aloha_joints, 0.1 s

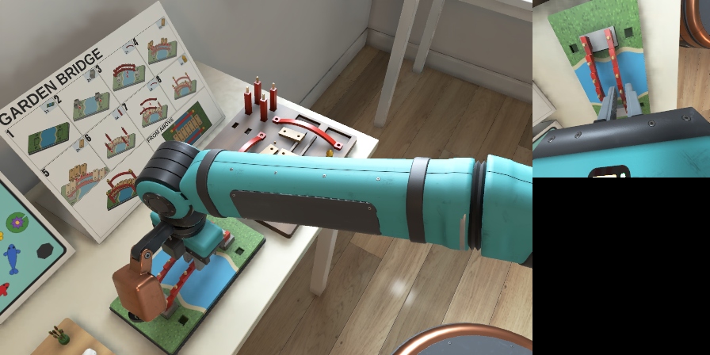R joints 0 3 105 0 71 -75, 681 4 79, 1 0 -100, -97 25 -1, 16. Camera 427 311 786, 22 -58 -79, -93 -35 -1
[-0.006, 0.058, 1.825, 0.001, 1.246, -1.311, 0.15]

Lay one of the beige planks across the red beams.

[0.011, 0.046, 1.803, 0.001, 1.281, -1.333, 0.15]
